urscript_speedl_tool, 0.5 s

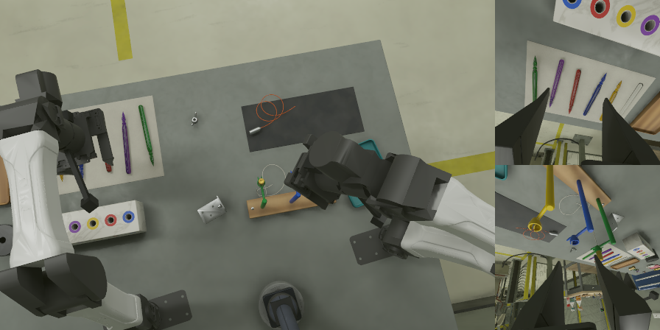R 117 749 114, -51 83 24, -45 -2 -89, 46. L -326 810 151, -3 100 7, -96 -1 -26, 75. Camera 1802, 0 98 19, 100 0 0

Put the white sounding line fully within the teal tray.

speedl(in_tool([-0.052, 0.060, 0.057, -0.13, -0.29, -0.19]), a=5) # right
rq_move(99) # right
speedl(in_tool([0.000, 0.000, 0.000, 0.00, 0.00, 0.00]), a=5) # left
rq_move(0) # left
